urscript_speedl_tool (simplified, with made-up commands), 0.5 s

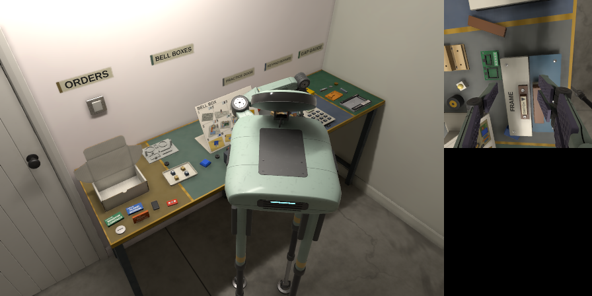R 402 1101 1566, -3 99 11, 49 11 -87, 64. Base. Camera 1221, -1 65 76, 100 2 0

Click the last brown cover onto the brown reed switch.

speedl(in_tool([0.156, -0.131, 0.063, 0.00, 0.17, 0.32]), a=5)
rq_move(24)
set_base([0.000, 0.000, 0.000])
